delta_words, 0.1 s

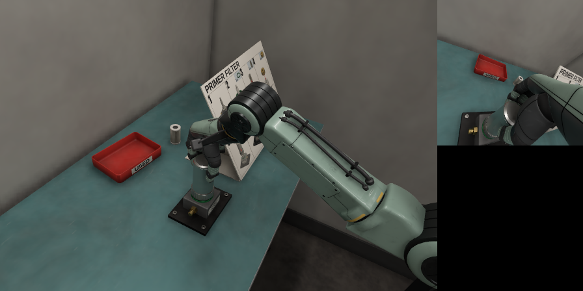R 9 490 524, 0 100 0, -45 1 89, 43, tips 20 25 148, 32 87 150, 8 87 149, -14 49 73. Camera 636, 5 63 78, 100 -9 0

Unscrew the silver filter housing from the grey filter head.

R right 0 ccw 14 close 15t503542485i497478494m500479493r500501498
